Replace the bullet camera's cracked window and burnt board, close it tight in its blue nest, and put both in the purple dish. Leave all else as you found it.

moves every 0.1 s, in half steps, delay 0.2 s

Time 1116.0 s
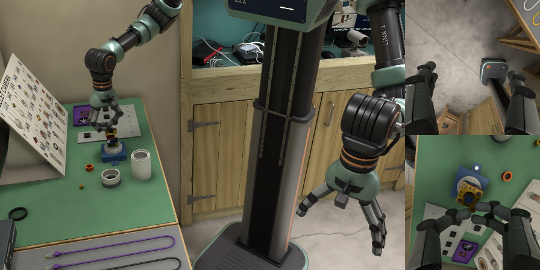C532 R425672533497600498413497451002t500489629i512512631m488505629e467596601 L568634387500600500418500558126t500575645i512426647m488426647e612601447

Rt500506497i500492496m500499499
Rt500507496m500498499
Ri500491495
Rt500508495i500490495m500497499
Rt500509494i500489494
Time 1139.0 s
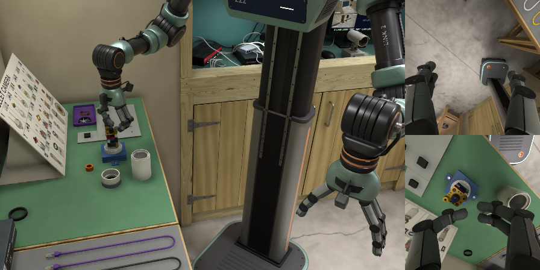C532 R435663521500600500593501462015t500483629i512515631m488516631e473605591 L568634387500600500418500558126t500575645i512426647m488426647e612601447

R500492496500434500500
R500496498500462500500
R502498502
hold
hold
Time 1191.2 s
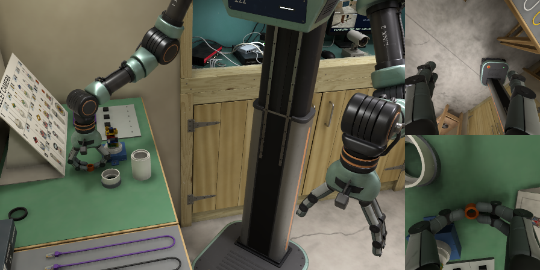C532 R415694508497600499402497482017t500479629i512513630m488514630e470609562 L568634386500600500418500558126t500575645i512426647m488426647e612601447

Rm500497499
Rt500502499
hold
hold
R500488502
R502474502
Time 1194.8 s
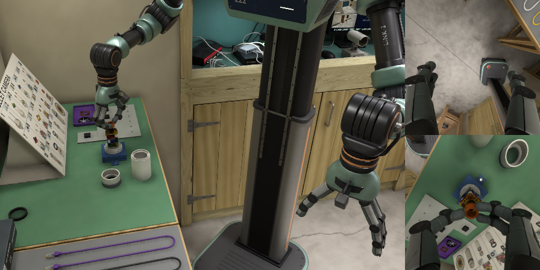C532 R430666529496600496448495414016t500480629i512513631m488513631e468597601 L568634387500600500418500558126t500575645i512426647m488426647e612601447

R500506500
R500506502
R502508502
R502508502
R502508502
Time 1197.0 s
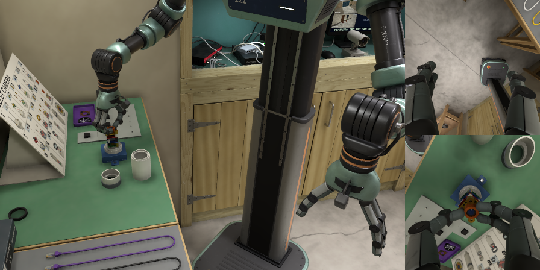C532 R430671529496600496449495414020t500477630i512514631m488515631e470599599 L568634387500600500418500558126t500575645i512426647m488426647e612601447

R502458502t500500499
R502448500t500503500i500503500
R502452500t500503500
R502470502
hold
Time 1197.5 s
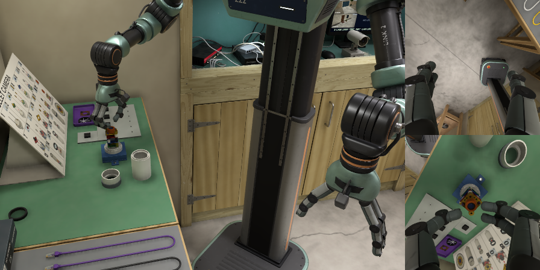C532 R430662529496600496448495414030t500475629i512522631m488522631e465594603 L568634387500600500418500558126t500575645i512426647m488426647e612601447

hold
hold
Rt500498502i500502502m500502502
Rt500488511i500513510m500513510
Rt500470517i500531517m500532517
Rt500460514i500540514m500540514
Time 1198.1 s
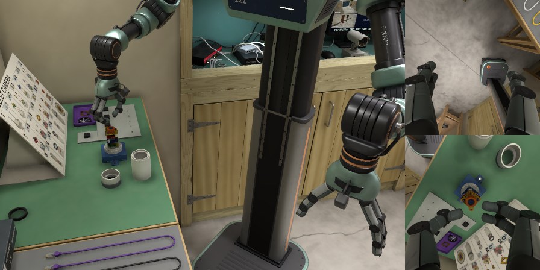C532 R430660529496600496448495414035t500473633i512526634m488525634e464593603 L568634387500600500418500558126t500575645i512426647m488426647e612601447

Rt500464506i500535506m500535506
Rt500475499
Ri500512498m500512498
hold
hold
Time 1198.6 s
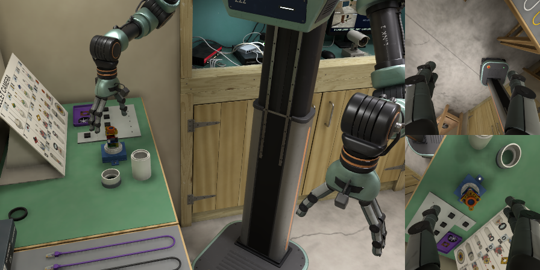C532 R430660529496600496448495414126t500426646i512570647m488570647e464593603 L568634387500600500418500558126t500575645i512426647m488426647e612601447

R513498489500484500500t500511500i500491500m500492500
R527500477500466500500t500513500i500488500m500488500
R540506462502452500500t500512500i500488500m500489500
R549512457502442498500t500508499i500489499m500490499
R553516453502438498500t500506500i500489500m500489500
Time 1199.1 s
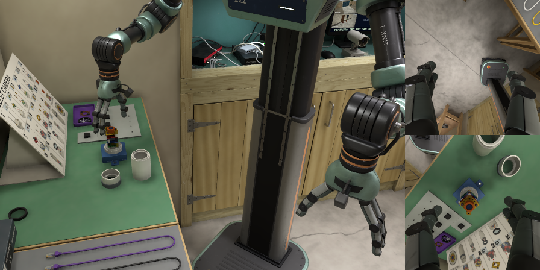C532 R434661524497600496467495406107t500437646i512562647m488562647e469599599 L568633387500600500418500558126t500575645i512426647m488426647e612601447

R555518454504436498500t500506500i500488500m500489500
R553520451504436500500t500506500i500489500m500488500
R551518453502438500500t500507500i500495500m500495500
R553520453502436500500t500508500i500495500m500495500
R549518457504440500500t500508500m500497500
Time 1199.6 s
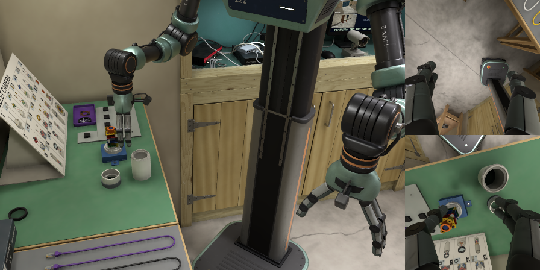C532 R448666512500600498522498402083t500446646i512546647m488547647e488612581 L568634386500600500418500558126t500575645i512426647m488426647e612601447

R540516464504450500500t500499500i500496500
R529510475502464500500t500499500i500499500
R515504488500480500500t500503500
Rt500503500i500498500m500497500
Rt500503500i500501500m500499500
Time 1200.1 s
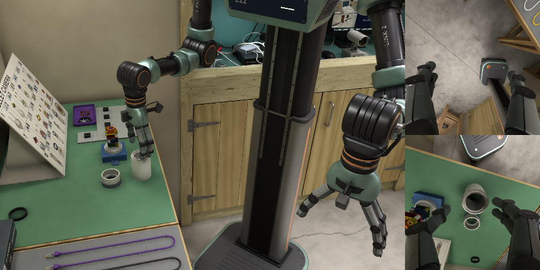C532 R457669503500600500557500418076t500451646i512543647m488544647e501616569 L568634386500600500418500558126t500575645i512426647m488426647e612601447

Rt500502500i500498500m500498500
Ri500501500m500501500
hold
hold
R500514502
R500528500
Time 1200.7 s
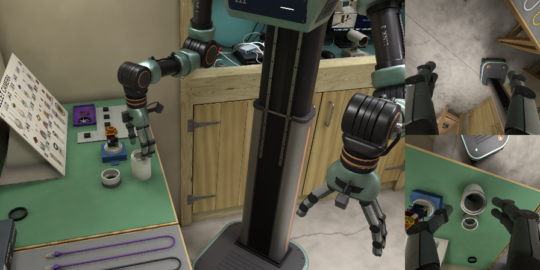C532 R457669503500600500557500418071t500455646i512543647m488543647e502616569 L568634386500600500418500558126t500575645i512426647m488426647e612601447

R502534500
R502532500
R500528502
R500526504
R500514504
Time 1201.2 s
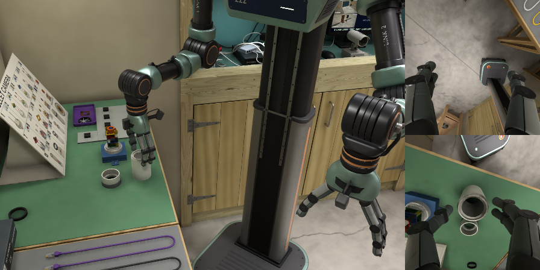C532 R457676503500600500557500418072t500455646i512544647m488544647e502616568 L568634386500600500418500558126t500575645i512426647m488426647e612601447

hold
hold
hold
Rt500508500i500492500m500492500
Rt500512500i500488500m500488500
Rt500512500i500488500m500488500
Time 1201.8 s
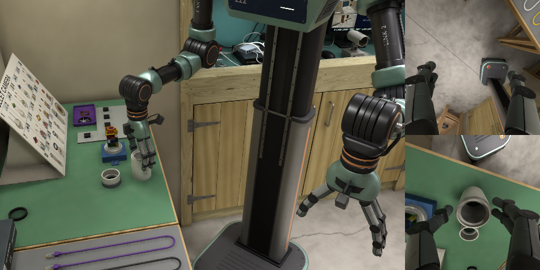C532 R457679503500600500557500418071t500455646i512543647m488544647e502616568 L568634386500600500418500558126t500575645i512426647m488426647e612601447

Rt500504500i500498500m500498500
Rt500508498i500494499m500494499
Rt500521494i500485496m500485496
Rt500532489i500475493m500475493
hold
Rt500532488i500473493m500473493
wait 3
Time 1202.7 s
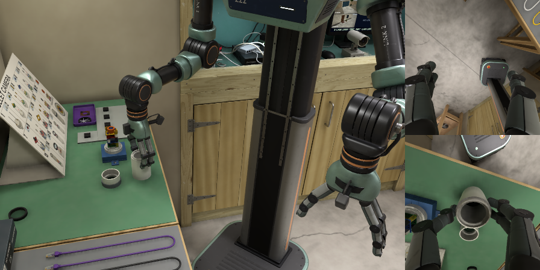C532 R457679503500600500557500418049t500467645i512533646m488533646e502616568 L568634386500600500418500558126t500575645i512426647m488426647e612601447

R498474504500494502500
R495448508500488502500
R489426513500478500500
R482416520500466498500
R473416525500452500500
R468428533500440500500
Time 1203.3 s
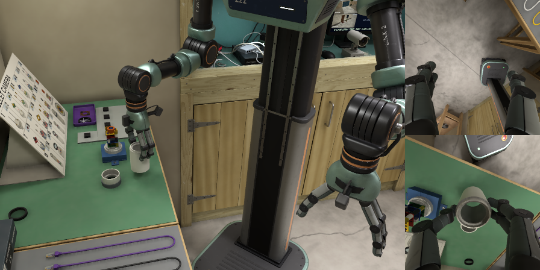C532 R455668504500600500566500425049t500467645i512533646m488533646e498615571 L568634386500600500418500558126t500575645i512426647m488426647e612601447

R462444538500428500500
R459458542500422500500
R457466544500420500500
R457468544502418500500
R459474544502418500500
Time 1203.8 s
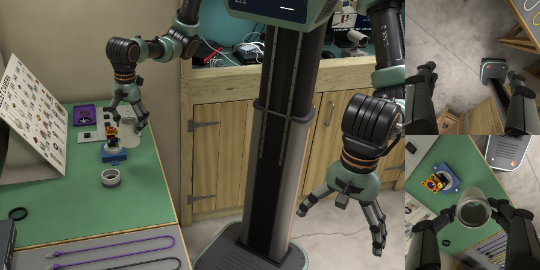C532 R446653513499600499597500476049t500467645i512533646m488533646e479609585 L568634386500600500418500558126t500575645i512426647m488426647e612601447

R457482544500416500500
R457494546500416500500
R459504544500418500500
R466506537500432500500
R473506527500448500500
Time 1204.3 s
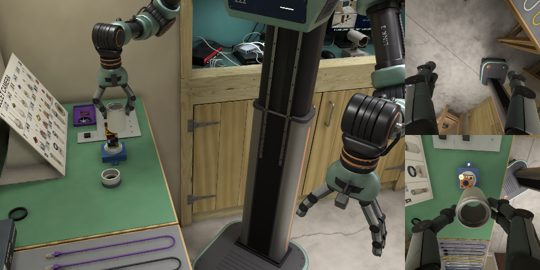C532 R434649524500600500588500548049t500467645i512533646m488533646e460592601 L568634387500600500418500558126t500575645i512426647m488426647e612601447

R486502515500472500500
hold
hold
hold
hold
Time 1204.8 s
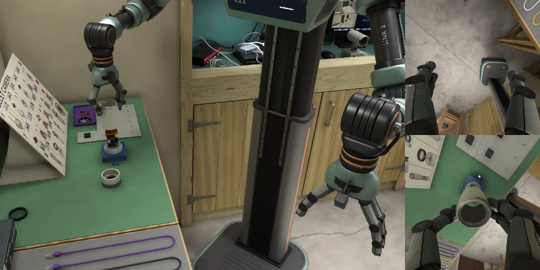C532 R430650529500600500568500573049t500467645i512533646m488533646e456586604 L568634387500600500418500558126t500575645i512426647m488426647e612601447

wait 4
R502500502
R504502502502500500500
R504506502502500498500
R502506500
R500506500
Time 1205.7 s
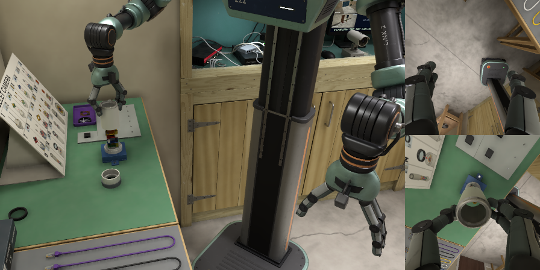C532 R430651529500600501569500573049t500467645i512533646m488533646e457588603 L568634387500600500418500558126t500575645i512426647m488426647e612601447

R502504502
R502504502
R502506502
R502510502
R502510502
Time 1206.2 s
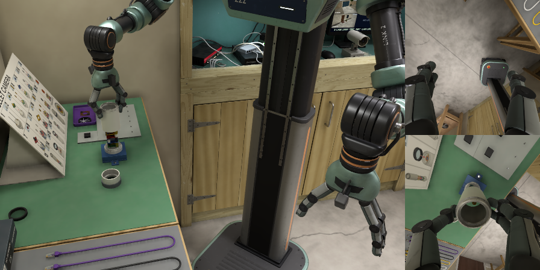C532 R430653529501600501569499573049t500467645i512533646m488533646e459590602 L568634387500600500418500558126t500575645i512426647m488426647e612601447

R502510502
R502510500
R502510502
R502510502
R502510502
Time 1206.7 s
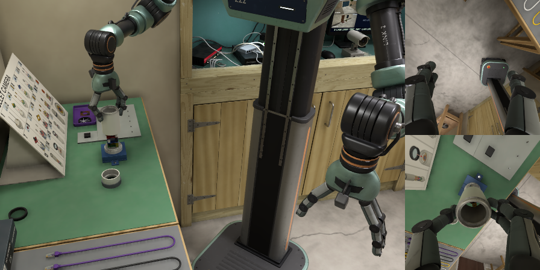C532 R430656529501600501569499573049t500467645i512533646m488533646e461592601 L568634387500600500418500558126t500575645i512426647m488426647e612601447

R502510500
R500508500
R502510502
R502510502
R502510502
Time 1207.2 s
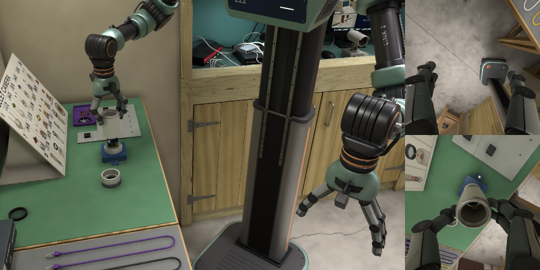C532 R430659529501600501569499573049t500467645i512533646m488533646e463594600 L568634387500600500418500558126t500575645i512426647m488426647e612601447

R500508502
R502510502
R502510502
R502510500
R502510500
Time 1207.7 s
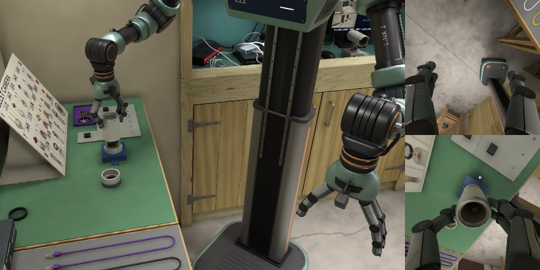C532 R430662529501600501569499573049t500467645i512533646m488533646e465596599 L568634387500600500418500558126t500575645i512426647m488426647e612601447

R502510502
R502510502
R502510502
R502510500
R500508500
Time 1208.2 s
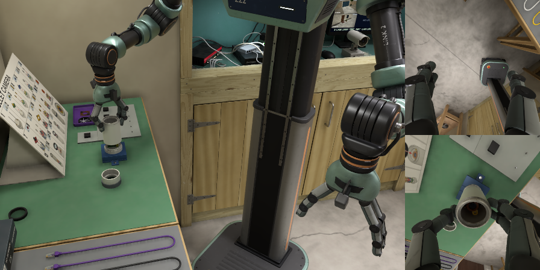C532 R430665529501600501569499573049t500467645i512533646m488533646e467598598 L568634387500600500418500558126t500575645i512426647m488426647e612601447

R500508502
R502510502
R502510502
R502510502
R502508502
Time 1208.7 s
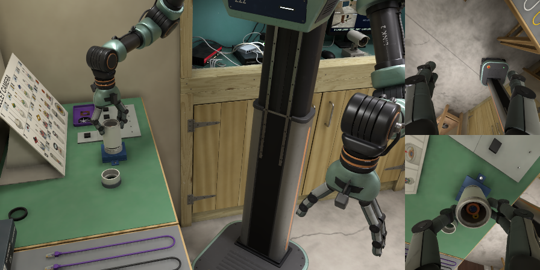C532 R430668529501600501569499573049t500467645i512533646m488533646e469599597 L568634387500600500418500558126t500575645i512426647m488426647e612601447

hold
R502498502
hold
hold
hold
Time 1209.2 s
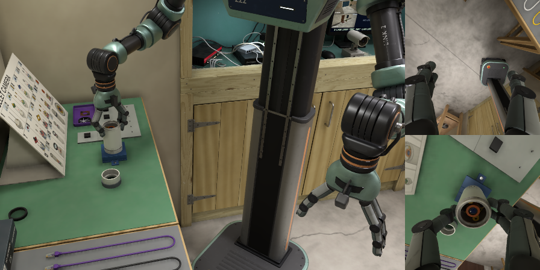C532 R430669529501600501569499573049t500467645i512533646m488533646e469600597 L568634387500600500418500558126t500575645i512426647m488426647e612601447

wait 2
R502498502500546502500
R502498502498594502500
R502498502498618502500
R500498502498620502500
R500500502500618500500
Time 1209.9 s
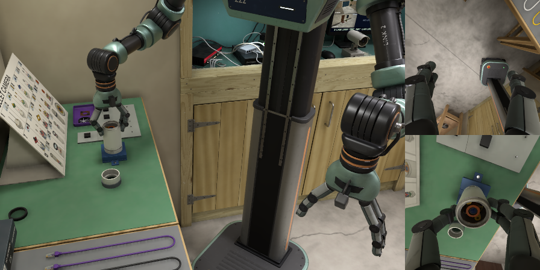C532 R430669529500600500592500539049t500467645i512533646m488533646e469599598 L568634386500600500418500558126t500575645i512426647m488426647e612601447

R500500502500618500500
R502498502500620500500
R502498502500620502500
R502500502500620502500
R502498502500618502500
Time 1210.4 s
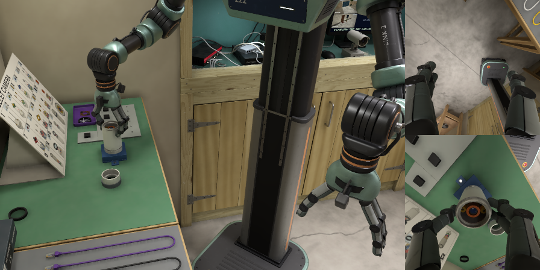C532 R430669529500600500579500439049t500467645i512533646m488533646e469599598 L568634386500600500418500558126t500575645i512426647m488426647e612601447

R502498502500620500500
R502500502500618500500
R502500502500618500500t500531489
R504498502500618502500
R504498502500618500500
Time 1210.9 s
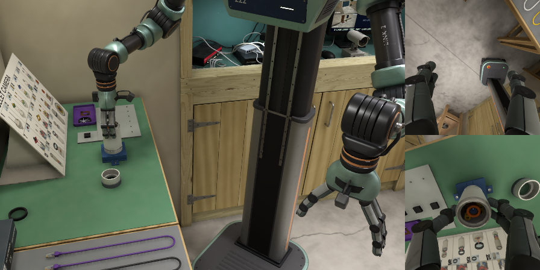C532 R430669529500600500487500401049t500467645i512533646m488533646e469599598 L568634387500600500418500558126t500575645i512426647m488426647e612601447

R502500500500620500500
R502498500500620500500
R502498500500620500500
R502500500498620500500
R502498500498618500500
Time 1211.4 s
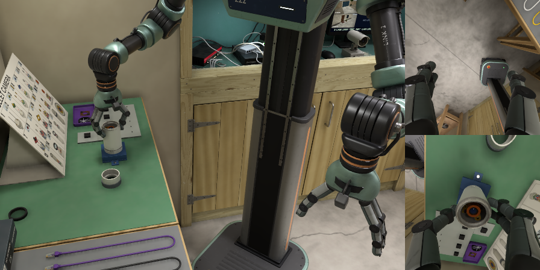C532 R430669529500600500407500463049t500467645i512533646m488533646e469600597 L568634387500600500418500558126t500575645i512426647m488426647e612601447

R502498500500618500500
R500498500500618500500
R500498500500620500500
R500498500500622500500
R500498500500618500500
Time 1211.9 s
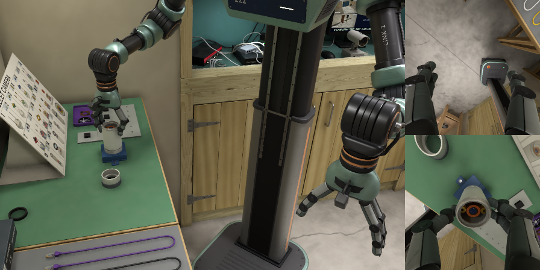C532 R430670529500600500421500562049t500467645i512533646m488533646e470600597 L568634387500600500418500558126t500575645i512426647m488426647e612601447

R500498502498618500500
R500498502498618502500
R502498502500584502500
R502498500500542500500
hold
